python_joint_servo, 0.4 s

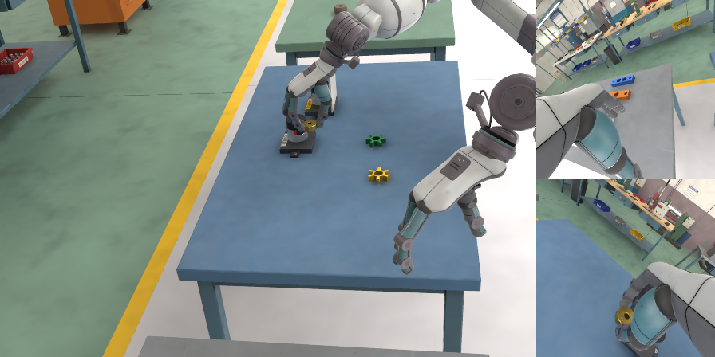R joints 46 108 -9 112 -99 56 -132, 655 -585 980, 0 1 -100, 94 -35 0, 28, tips 21 33 153, 31 82 155, 5 81 154. L joints 134 44 -66 103 71 -97 53, 782 166 1138, 0 0 -100, -100 0 0, 119, tips 22 14 152, 30 -130 154, 6 -130 154. Torso joints 282. Base. Camera 1309 885 1845, -28 -80 -54, -91 40 -11
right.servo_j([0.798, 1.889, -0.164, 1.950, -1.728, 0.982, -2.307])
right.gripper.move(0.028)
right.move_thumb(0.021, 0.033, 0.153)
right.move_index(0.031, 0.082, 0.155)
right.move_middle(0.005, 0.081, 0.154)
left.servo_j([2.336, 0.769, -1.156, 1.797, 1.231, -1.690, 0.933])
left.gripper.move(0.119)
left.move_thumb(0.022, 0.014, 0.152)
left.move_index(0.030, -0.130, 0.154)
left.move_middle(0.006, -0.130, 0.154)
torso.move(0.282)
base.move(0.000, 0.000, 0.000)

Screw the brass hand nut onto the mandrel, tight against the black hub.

right.servo_j([0.944, 1.871, -0.312, 1.769, -1.572, 0.936, -2.650])
right.gripper.move(0.013)
right.move_thumb(0.024, 0.064, 0.143)
right.move_index(0.030, 0.060, 0.148)
right.move_middle(0.007, 0.072, 0.151)
left.servo_j([2.337, 0.768, -1.156, 1.796, 1.230, -1.691, 0.932])
